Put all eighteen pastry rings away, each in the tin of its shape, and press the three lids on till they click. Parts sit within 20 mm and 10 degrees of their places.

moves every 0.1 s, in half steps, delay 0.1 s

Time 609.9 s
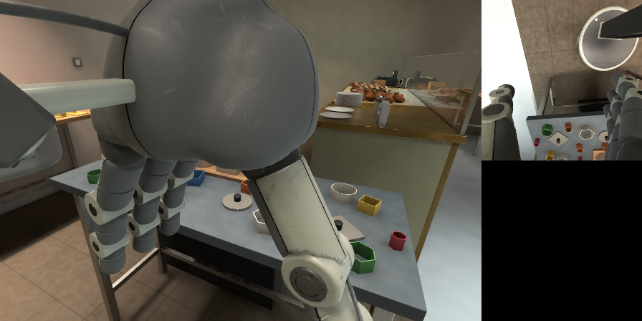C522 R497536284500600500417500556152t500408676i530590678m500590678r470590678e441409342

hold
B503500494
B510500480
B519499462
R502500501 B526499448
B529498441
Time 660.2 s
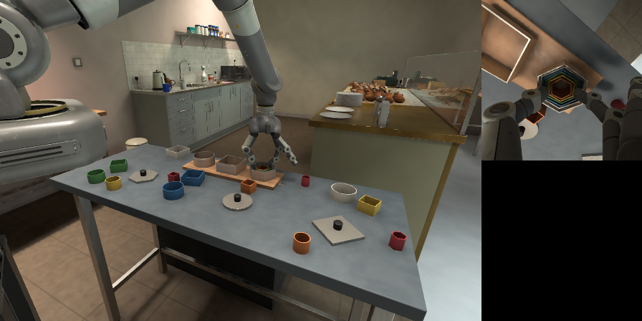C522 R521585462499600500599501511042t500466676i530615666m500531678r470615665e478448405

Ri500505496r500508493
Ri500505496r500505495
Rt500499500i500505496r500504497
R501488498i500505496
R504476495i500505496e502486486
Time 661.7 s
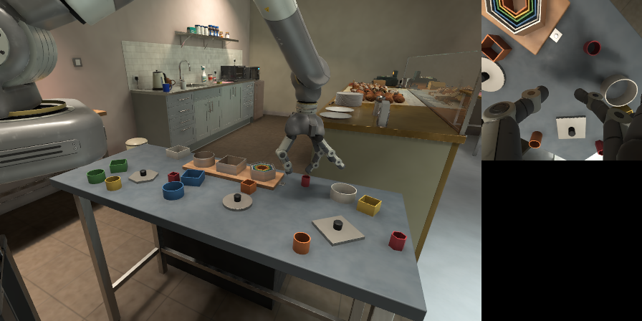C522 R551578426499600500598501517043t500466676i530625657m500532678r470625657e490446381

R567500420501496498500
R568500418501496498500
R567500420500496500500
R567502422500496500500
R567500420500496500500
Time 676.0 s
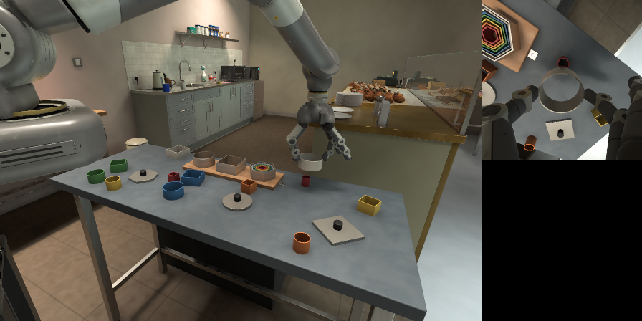C522 R554572445501600500600499507074t500450676i530610668m500546678r470611667e487449393

R405500547
R403500547e467468521
R403500547
R404500549
R404498549
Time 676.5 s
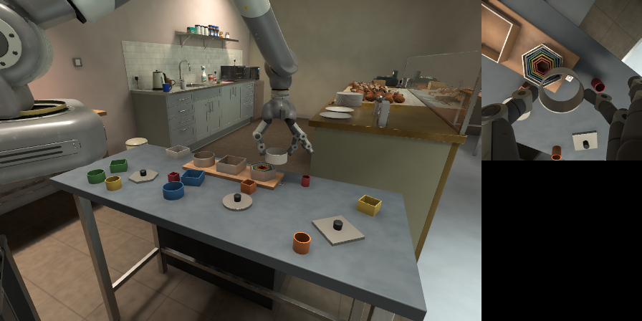C522 R527572459501600500600499507074t500450676i530610668m500546678r470611668e476440400

R402500549
R403500547
R405500547499500502500
R404498549
R405500547e462492529
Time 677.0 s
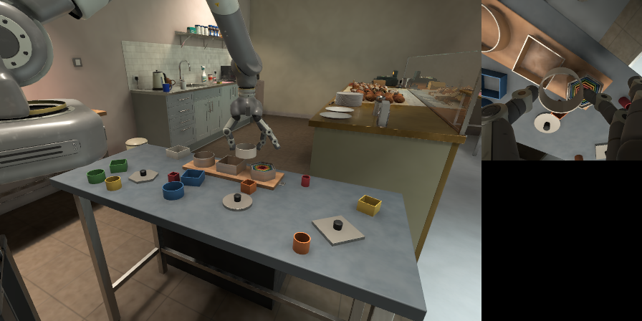C522 R500572472501600500600499507074t500450676i530610668m500546678r470611668e464436409

R403500547e462494529
R403500547e457496531
R405504547e457500533
R409510546e459506534
R424516538e468510532
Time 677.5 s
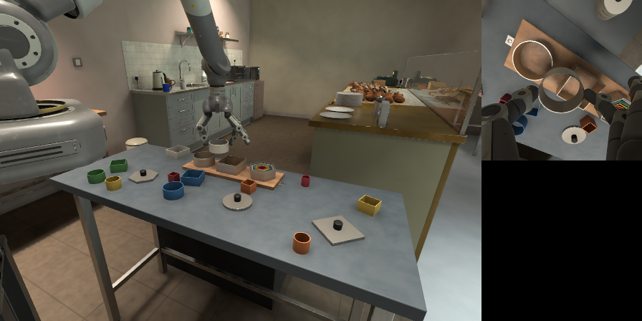C522 R474573485500600500600500507074t500450676i530610668m500546678r470611668e453435418

R442522529e475514528
R464522517e486514521
R483520508e497512512
R495510503e503508505
hold
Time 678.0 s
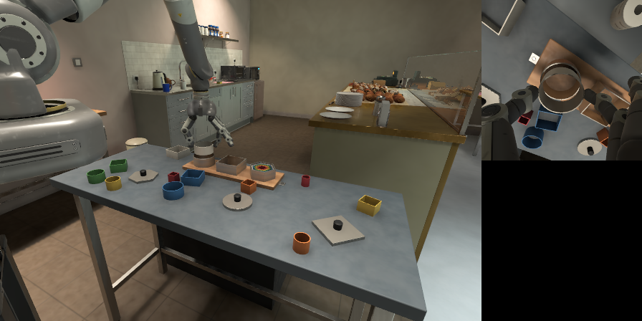C522 R462578491500600500600500507074t500450676i530610668m500546678r470611668e449439423

hold
R501510498
R501522498
R502530499
R502530501
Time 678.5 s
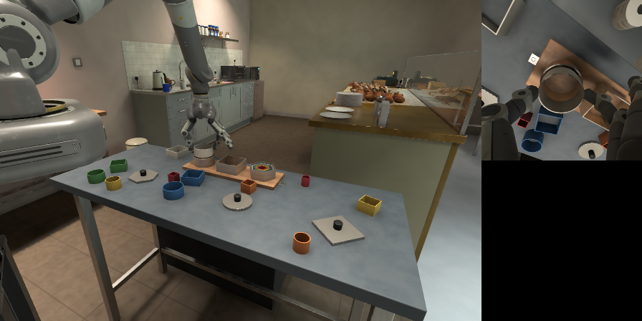C522 R462581491500600500600500507074t500450676i530610668m500546678r470611668e450441424

R500524500
R500514500
R500506500501500498500
hold
hold
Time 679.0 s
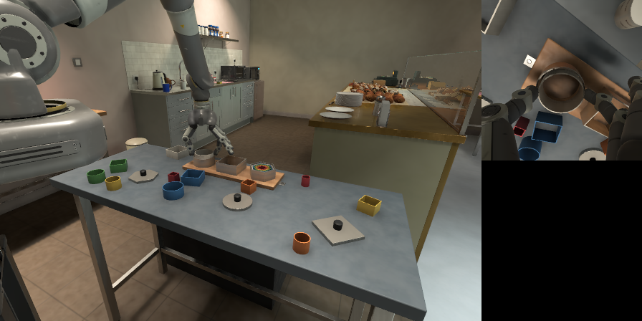C522 R462586491501600500600499507074t500450676i530610668m500546678r470611668e450443426

hold
Rt500502500m500498500
Rt500501500m500499500
Rt500498500m500501500
Rt500497500m500503500
Rt500496500m500503500
hold
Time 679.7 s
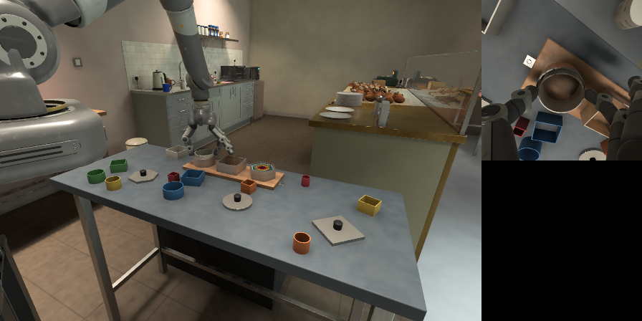C522 R462586491501600500600499507078t500447676i530610668m500549678r470611668e450443426

Rt500498500i500502499m500502500r500502499
Rt500500501i500508494r500508495
Rt500501500i500510492r500510492
Rt500501500i500510492m500501500r500509493
Ri500507494r500505496
